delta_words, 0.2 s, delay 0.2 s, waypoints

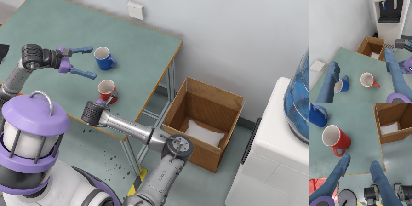R -272 1145 639, 9 85 51, 59 37 -72, 46. L -312 941 732, 81 53 24, 19 15 -97, 100. Camera 1296, -7 86 50, 100 8 0

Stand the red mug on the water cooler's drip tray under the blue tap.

R left 50 down 10 away 30 ccw 10 tipright 14 close 7 L right 0
